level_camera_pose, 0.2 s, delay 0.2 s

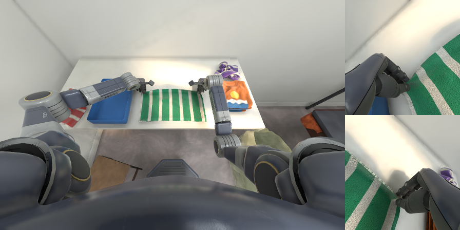R 186 624 516, 0 100 0, 0 0 100, 0, tips 15 39 125, 22 52 126, 4 51 127, -12 47 122, -27 49 109. L -196 624 516, 0 100 0, 0 0 -100, 1, tips 15 -38 126, 22 -53 127, 4 -53 127, -13 -47 122, -28 -49 109. Base. Head 0 62. Camera 666, 0 88 47, 100 0 0
R547656379500600500500500600000t500500500i500500500m500500500r500500500l500500500 L451656379500600500500500400001t500500500i500500500m500500500r500500500l500500500 B500500500 E500500

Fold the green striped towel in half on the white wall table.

R547652376500600504500496600000t502520493i498488496m500494496 L451652376500600503500503400000t502477492i499512495m501509495
